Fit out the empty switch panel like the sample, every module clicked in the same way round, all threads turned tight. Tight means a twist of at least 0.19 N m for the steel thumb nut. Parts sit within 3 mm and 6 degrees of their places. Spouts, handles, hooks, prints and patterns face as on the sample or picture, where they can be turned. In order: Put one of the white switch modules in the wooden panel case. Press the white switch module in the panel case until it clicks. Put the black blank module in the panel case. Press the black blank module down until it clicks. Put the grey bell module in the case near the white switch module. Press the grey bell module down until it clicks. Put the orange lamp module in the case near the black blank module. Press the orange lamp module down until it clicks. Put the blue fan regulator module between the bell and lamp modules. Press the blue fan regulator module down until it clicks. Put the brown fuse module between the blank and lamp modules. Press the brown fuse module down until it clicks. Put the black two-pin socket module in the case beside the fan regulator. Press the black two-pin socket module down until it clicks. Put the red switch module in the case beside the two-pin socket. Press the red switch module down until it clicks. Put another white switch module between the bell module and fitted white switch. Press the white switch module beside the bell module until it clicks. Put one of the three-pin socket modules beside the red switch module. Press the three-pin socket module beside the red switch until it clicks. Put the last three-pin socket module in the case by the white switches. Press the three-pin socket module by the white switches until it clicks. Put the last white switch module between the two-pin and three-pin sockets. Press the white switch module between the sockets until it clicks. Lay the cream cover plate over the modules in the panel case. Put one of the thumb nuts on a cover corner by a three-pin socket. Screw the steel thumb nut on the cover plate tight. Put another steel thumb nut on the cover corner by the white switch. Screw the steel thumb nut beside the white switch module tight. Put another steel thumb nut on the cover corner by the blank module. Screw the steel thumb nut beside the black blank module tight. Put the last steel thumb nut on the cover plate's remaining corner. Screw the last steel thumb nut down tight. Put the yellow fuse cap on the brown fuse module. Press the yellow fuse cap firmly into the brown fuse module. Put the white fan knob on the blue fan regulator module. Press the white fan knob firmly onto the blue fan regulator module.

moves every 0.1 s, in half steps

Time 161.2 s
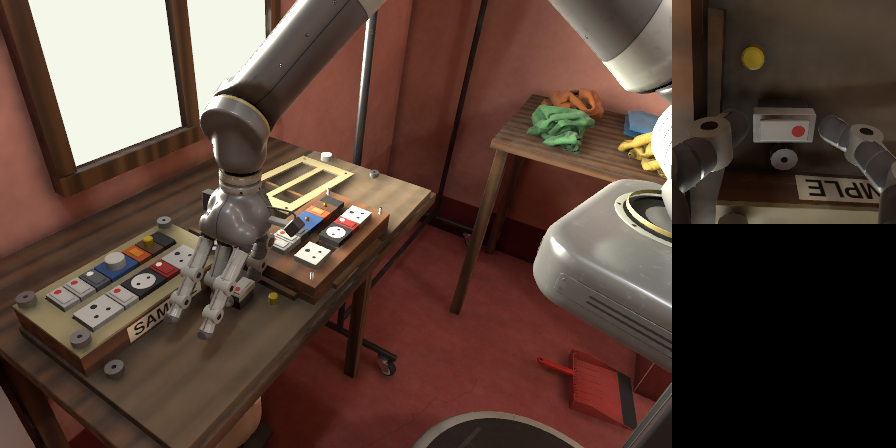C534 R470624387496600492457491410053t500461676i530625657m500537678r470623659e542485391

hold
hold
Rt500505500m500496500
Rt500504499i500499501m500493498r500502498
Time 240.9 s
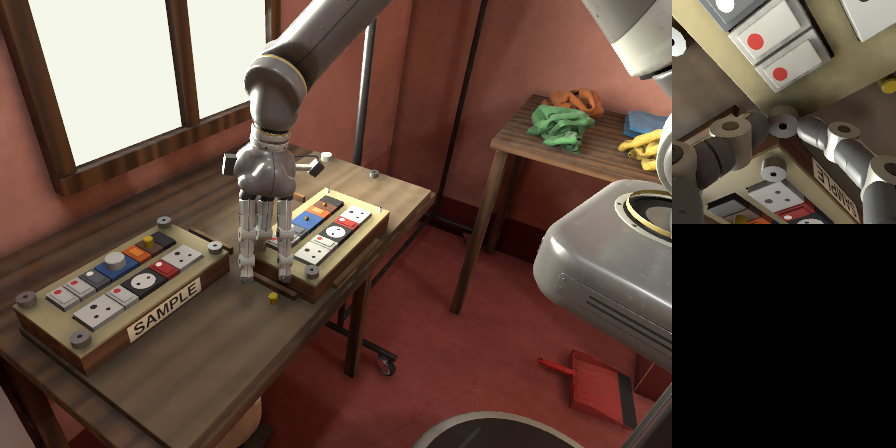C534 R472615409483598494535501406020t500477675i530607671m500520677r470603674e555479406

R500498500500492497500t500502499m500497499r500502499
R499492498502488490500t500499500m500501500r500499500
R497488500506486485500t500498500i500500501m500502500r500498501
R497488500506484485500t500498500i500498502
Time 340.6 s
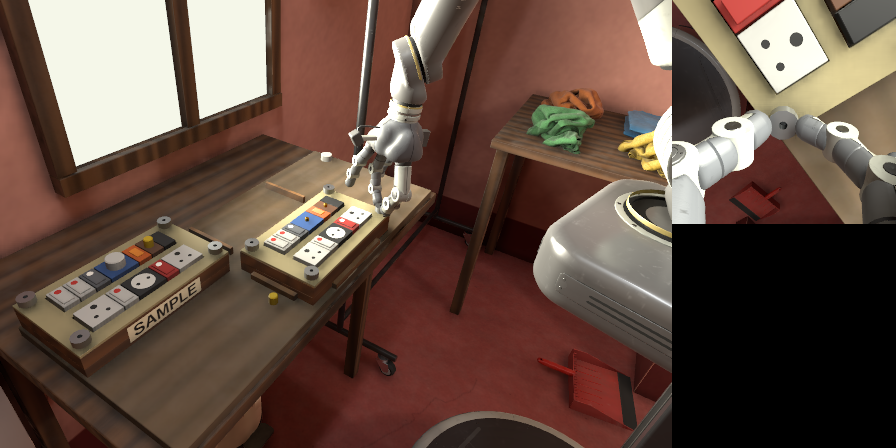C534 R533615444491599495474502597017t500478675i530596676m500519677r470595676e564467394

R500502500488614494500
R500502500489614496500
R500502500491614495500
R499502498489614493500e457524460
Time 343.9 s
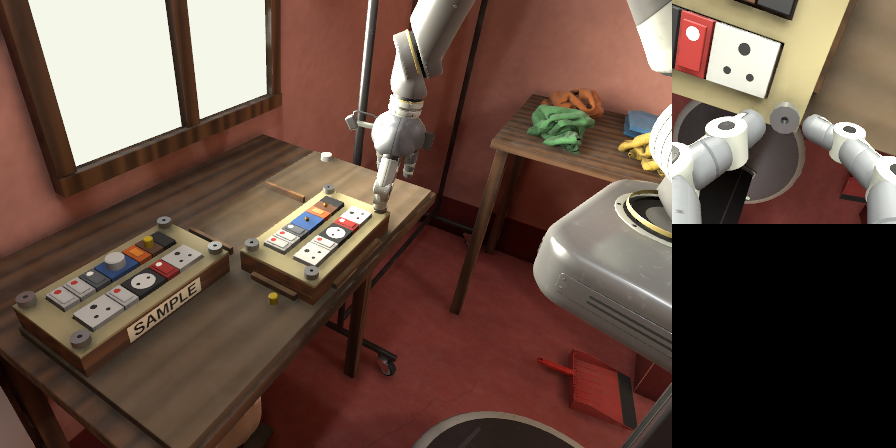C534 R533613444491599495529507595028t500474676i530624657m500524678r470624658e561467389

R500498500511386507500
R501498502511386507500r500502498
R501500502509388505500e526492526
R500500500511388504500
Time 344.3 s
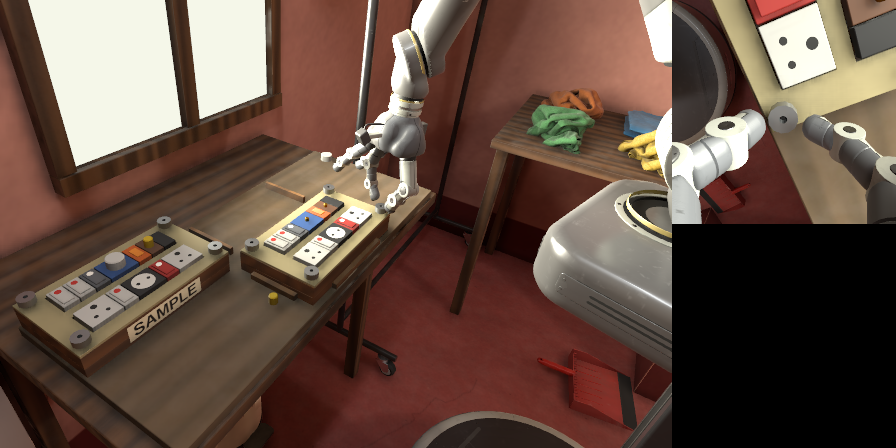C534 R533613444491599495436498577028t500474676i530624657m500524678r470623659e568465396

R499500498511386507500r500503497
R500500500511386507500
R501500502509388505500
R500500500511388504500
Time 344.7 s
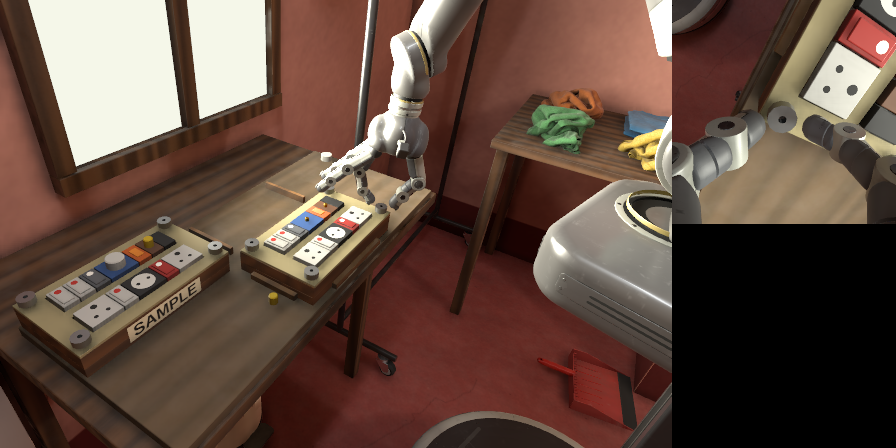C534 R533613444490599495401491511028t500474676i530624657m500524678r470623659e575464402

R500500500512386506500
R502502499509386505500e523500525
R501504502509386505500
R500508500511388507500
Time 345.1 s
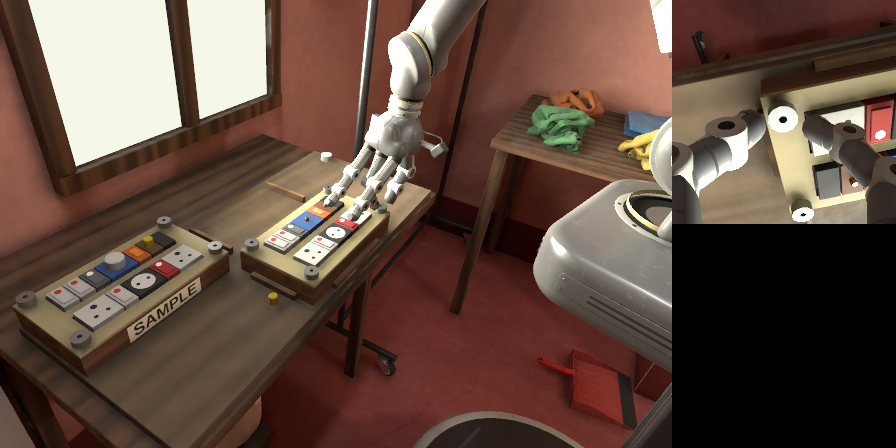C534 R533613444491599495437490423028t500474676i530624657m500524678r470622659e580464408

R500510500511392507500
R500510500508410504500
R498506501505436503500
R500504500504468502500
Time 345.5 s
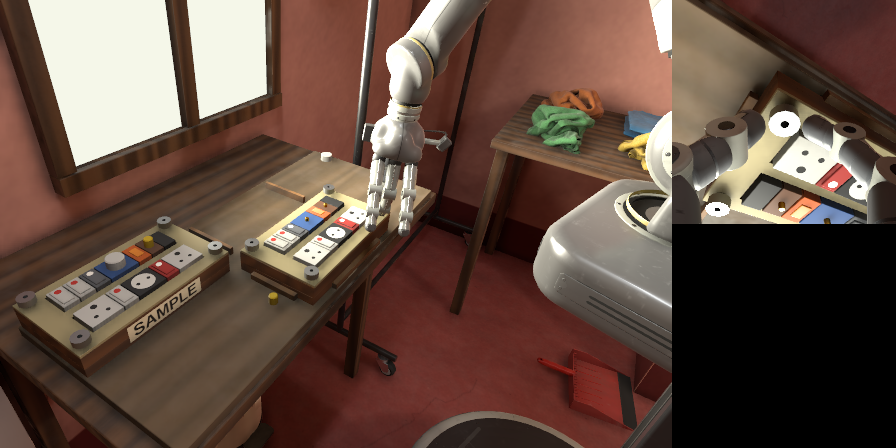C534 R533615444491599495500495400028t500474676i530624657m500524678r470622659e585465414

R502502499501490502500
hold
hold
R500498500499502498500t500504500m500497500r500502498
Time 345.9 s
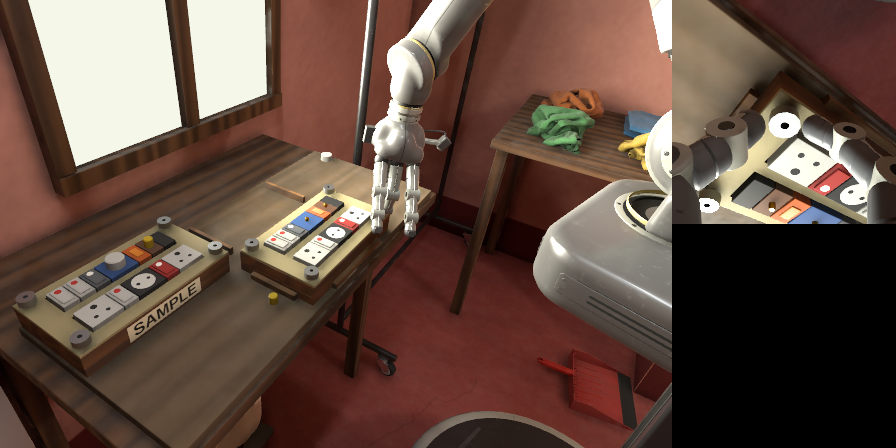C534 R533615444490599495505496400028t500474676i530624657m500524678r470622659e585465415

Rt500505500m500496500
R500500500500504500500m500496500
Rt500504500m500496500
R500500500500502500500t500501499m500498499
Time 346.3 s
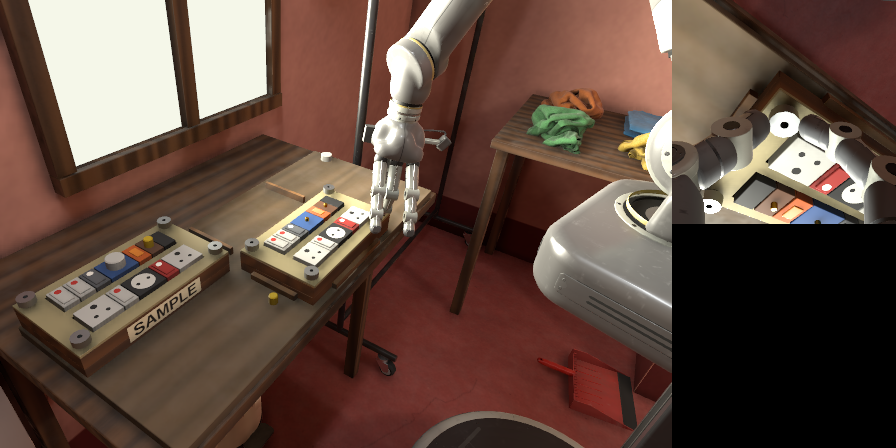C534 R533615444490599495503495400021t500477676i530624657m500521678r470621660e585465414

R500500500499506498500t500505498i500496503m500492497r500501499
R500500500499526498500t500508497i500493506m500487495r500496503e487498487
R500500500496550498500t500509497i500492506m500487495r500493506
R500500500492580496500i500492506m500487495r500492506
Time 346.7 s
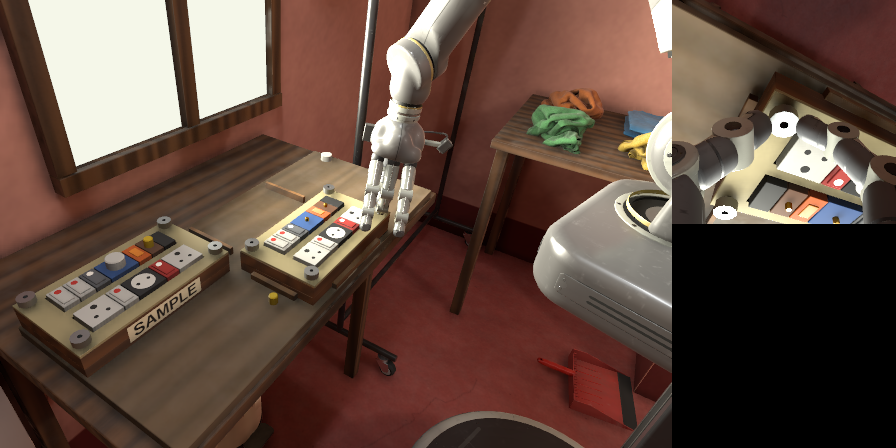C534 R533615444491599495483494402017t500479675i530618662m500519677r470616665e583465412

R501500502491604495500t500509497i500492506m500488496r500494504
R500500500489612493500i500492505r500495503
R500500500489614493500i500492505r500494504e468500469
R500502500489614493500t500507498i500492505m500490497r500493504
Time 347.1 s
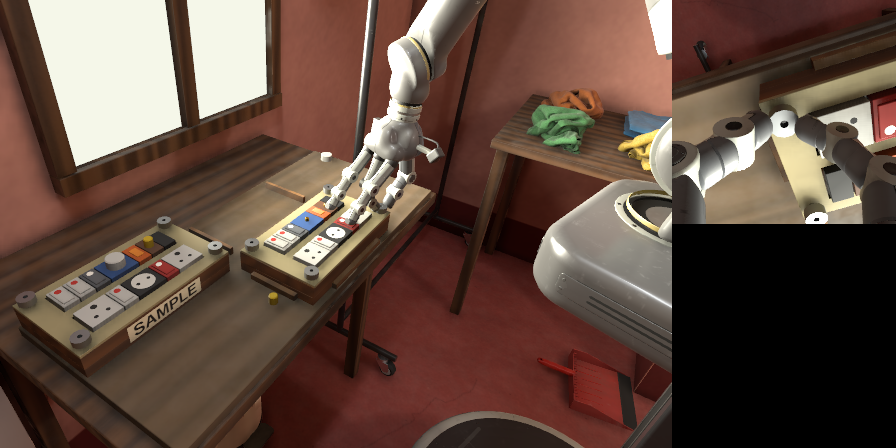C534 R533615444491599495416490447016t500479675i530609668m500518677r470609669e577465407

R500502500491614495500t500503499i500493504m500496499r500496502
R500502500491614495500i500497502r500501499
R499502498489614493500t500504499i500502499r500502498
R499502498489614493500i500505498r500503498e465506469
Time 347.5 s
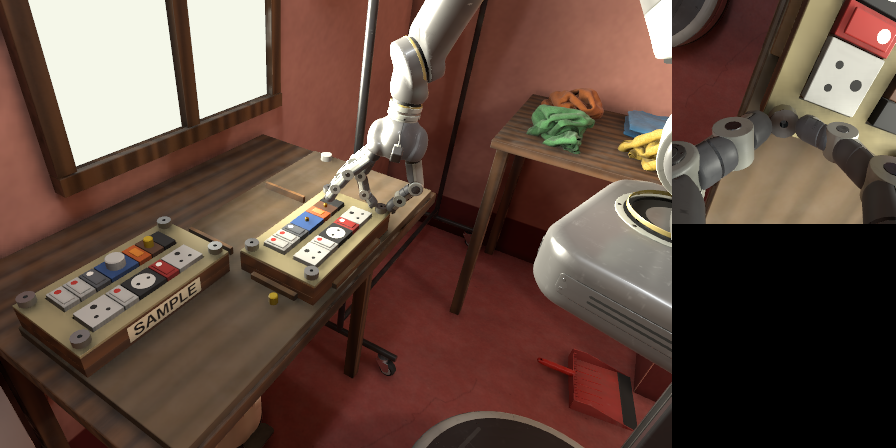C534 R533615444491599495406493532017t500478675i530604671m500519677r470606671e571465401

R500502500491614495500i500505497r500503498
R500502500491614495500
R500502500488614494500e464512468
R500502500488612494500
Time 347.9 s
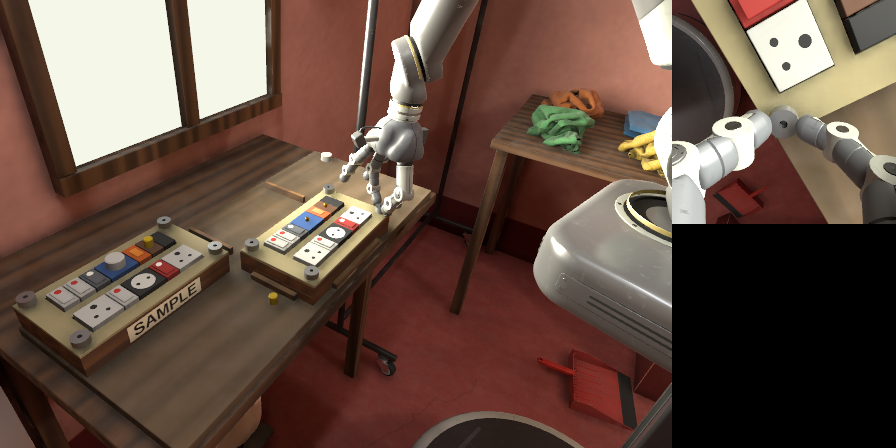C534 R533615444491599495464501593017t500478676i530609669m500519677r470608669e564467394

R500502500489612493500i500501499r500502499
R500502500489614493500
R502504499491614495500
R500504497491614495500i500501500
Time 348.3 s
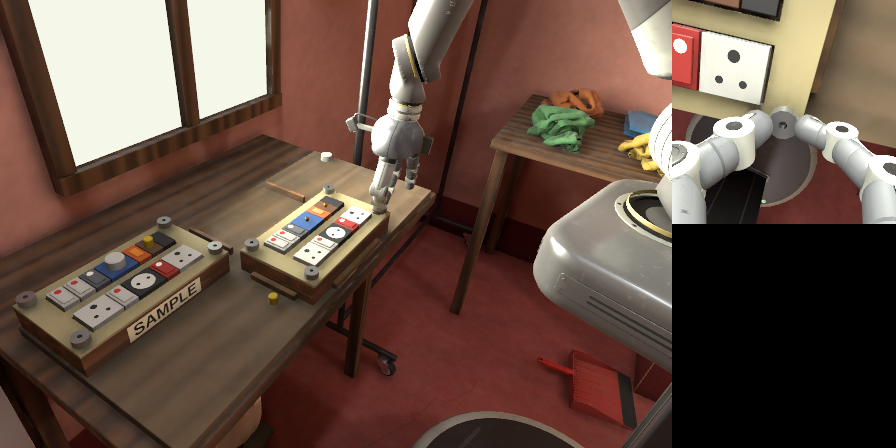C534 R533615444491599495549509587016t500479676i530610668m500518677r470611668e556470387

R500504497489614493500e456528461
R499504498488614494500
R499504498489614493500m500495499
R502504499489614493500
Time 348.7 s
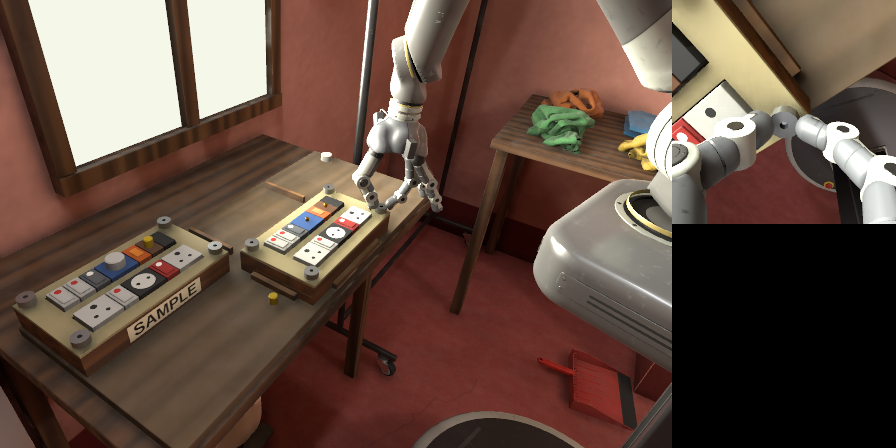C534 R533615444491599495598510517016t500480675i530611668m500519677r470611668e547476378

R500504497489612493500e457544460
R499504498488612494500
R499504498491610495500
R499504498492590496500
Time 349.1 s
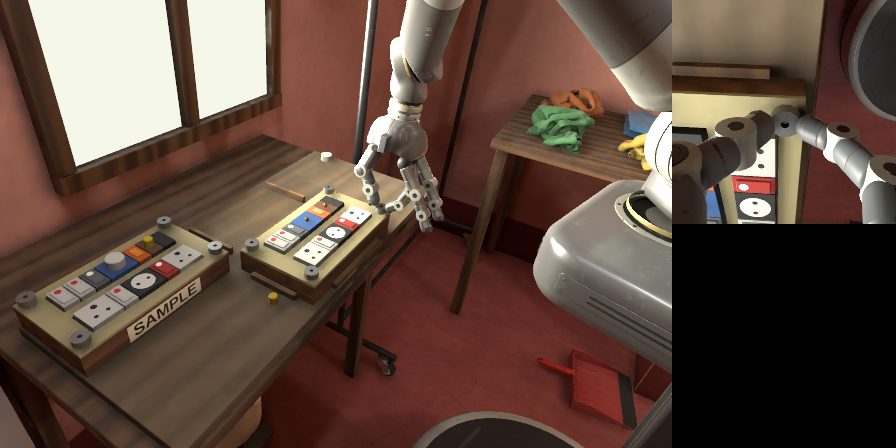C534 R533615444491599495577504436015t500481675i530610668m500519678r470611668e539485369

R499504498493564498500
R500504500496534498500
Rm500493498
hold
